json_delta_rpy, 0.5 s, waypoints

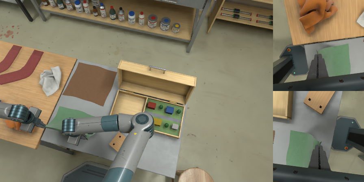R 391 11 120, 0 1 -100, -100 0 0, 2. L 392 273 120, 0 0 -100, 100 0 0, 2. Base. Camera 268 -339 1265, 39 10 -92, 25 -97 0

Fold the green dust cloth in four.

{"right": {"position": {"x": 17.0, "y": -0.2, "z": 91.1}, "rotation": {"roll": -0.2, "pitch": 0.0, "yaw": 0.0}, "grip": 0.04}, "left": {"position": {"x": 17.7, "y": -0.1, "z": 90.6}, "rotation": {"roll": 0.2, "pitch": 0.2, "yaw": 0.0}}, "base": {"forward": -0.1, "left": 0.1, "turn_left": 0.0}}
